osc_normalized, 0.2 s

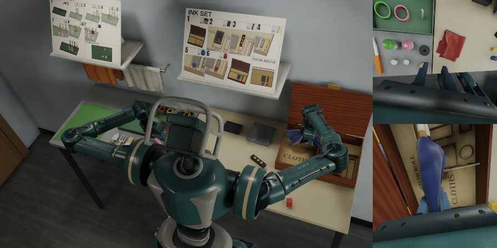R 552 -340 105, 8 -8 -99, -100 0 -8, 19. L 317 307 181, 14 -21 -97, -18 -97 19, 33. Base. Camera -568 -419 1512, 56 36 -75, 39 -91 -15

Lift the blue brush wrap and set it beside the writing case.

[-0.066, -0.002, 0.101, -0.103, 0.011, -0.002, 0.73, 0.000, 0.000, 0.000, 0.000, 0.000, 0.000, 0.40, 0.000, 0.000, 0.000]
